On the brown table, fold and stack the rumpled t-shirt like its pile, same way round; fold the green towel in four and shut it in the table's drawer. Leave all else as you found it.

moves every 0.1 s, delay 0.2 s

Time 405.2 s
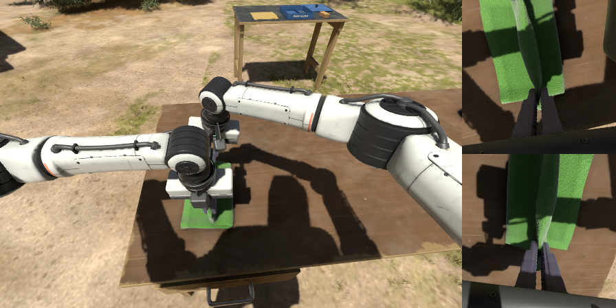C549 R482627350485598516401486496008e555550300 L485627307505599510600495501008e407559290 E500549

R489512500 L489512500500500499500
R493508501501500501500 L493508500500500499500
R496504501 L497504500500500499500
hold
hold
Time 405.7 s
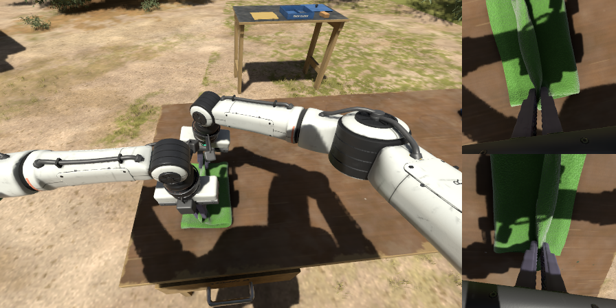C549 R477632350485597517401485496008e550553299 L480632307507599510600493501008e401561286 E500549

L500500499
R500500500
R498502500 L498502500500500499500
R495505500 L496505499500500498500e491499495
R492508500501500501500 L493508498500501496500e486499491
R490509500 L491509499500501496500
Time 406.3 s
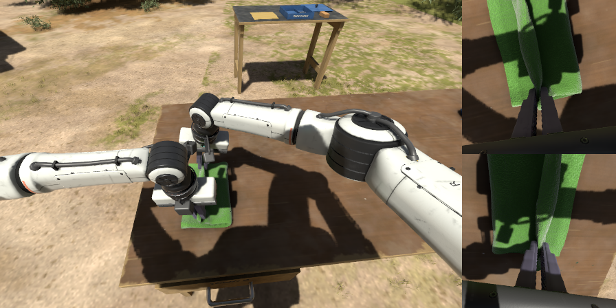C549 R476633350484597517401485496008e549554298 L479633306509599510600491500008e400561285 E500549

R490507499 L492508498500500496500
R493505500 L494506498500500497500
R496504500
hold
hold
